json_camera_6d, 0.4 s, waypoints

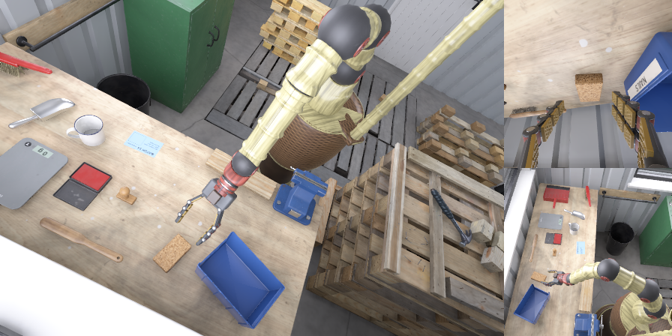R -195 194 830, -63 75 17, 75 65 -13, 86. Camera 927, 28 -48 -83
{"arm": {"position": [-0.195, 0.194, 0.830], "rotation": [0.209, -0.047, 0.977, 0.745, 0.654, -0.128], "gripper": 0.086}}

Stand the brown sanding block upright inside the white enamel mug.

{"arm": {"position": [-0.222, 0.234, 0.863], "rotation": [0.205, -0.051, 0.977, 0.750, 0.650, -0.123], "gripper": 0.086}}
